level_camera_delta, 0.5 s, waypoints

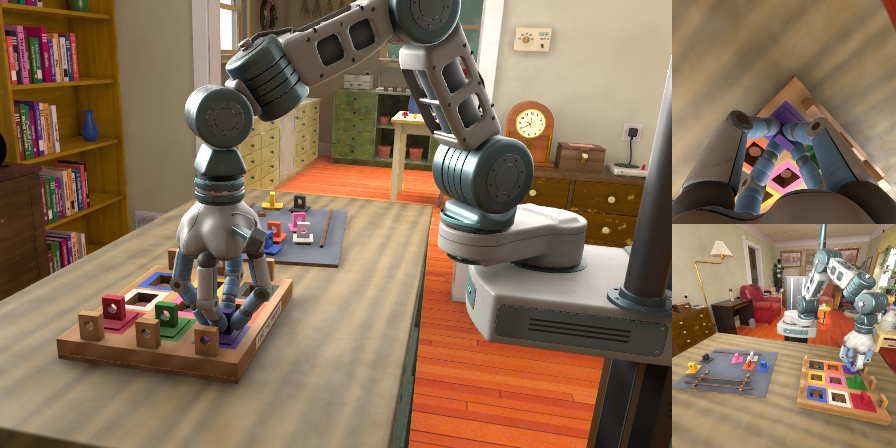R -136 338 671, 0 100 0, -99 0 17, 22, tips 0 -20 156, 10 0 156, 0 21 156, -9 0 156. Base. Camera 396, 1 29 96, 100 -4 0

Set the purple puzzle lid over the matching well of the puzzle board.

R500499501500501500507t500495500i505500500m500505500r495500500 B500500500
